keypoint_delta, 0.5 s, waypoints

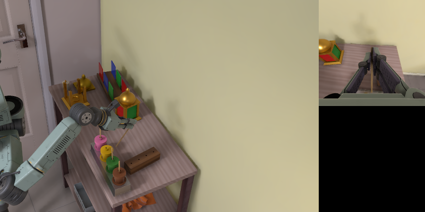R -34 1059 1144, 71 54 46, 54 0 -84, 4. Base. Camera 1288, 5 64 76, 100 -8 0

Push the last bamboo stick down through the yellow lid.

R418541430484375565488375580 B500500500
